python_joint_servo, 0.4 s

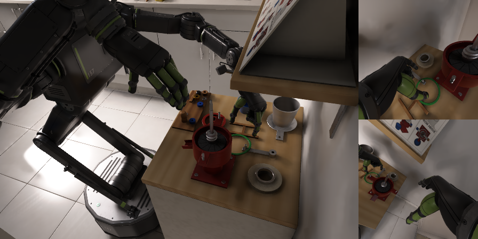R joints 116 54 -75 105 -95 97 -130, 467 -241 393, 0 0 -100, 100 0 0, 96, tips 15 -12 123, 21 106 124, 4 106 125, -13 107 122, -28 104 102. L joints 78 21 -82 66 87 -48 20, 617 3 104, -17 -33 -93, -89 46 0, 51, tips 15 -1 124, 15 -91 125, 6 -44 74, -10 -40 66, -21 -39 59. Torso joints 341. Base. Camera 687 -588 686, -34 66 -68, 92 37 -10
right.servo_j([2.019, 0.946, -1.313, 1.839, -1.657, 1.693, -2.268])
right.gripper.move(0.096)
right.move_thumb(0.015, -0.012, 0.123)
right.move_index(0.021, 0.106, 0.124)
right.move_middle(0.004, 0.106, 0.125)
right.move_ring(-0.013, 0.107, 0.122)
right.move_little(-0.028, 0.104, 0.102)
left.servo_j([1.365, 0.374, -1.428, 1.153, 1.520, -0.830, 0.357])
left.gripper.move(0.051)
left.move_thumb(0.015, -0.001, 0.124)
left.move_index(0.015, -0.091, 0.125)
left.move_middle(0.006, -0.044, 0.074)
left.move_ring(-0.010, -0.040, 0.066)
left.move_little(-0.021, -0.039, 0.059)
torso.move(0.341)
base.move(0.000, 0.000, 0.000)

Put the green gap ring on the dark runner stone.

left.servo_j([1.365, 0.374, -1.427, 1.153, 1.520, -0.830, 0.356])
left.gripper.move(0.043)
left.move_thumb(0.015, -0.006, 0.124)
left.move_index(0.015, -0.084, 0.125)
left.move_little(-0.021, -0.039, 0.060)
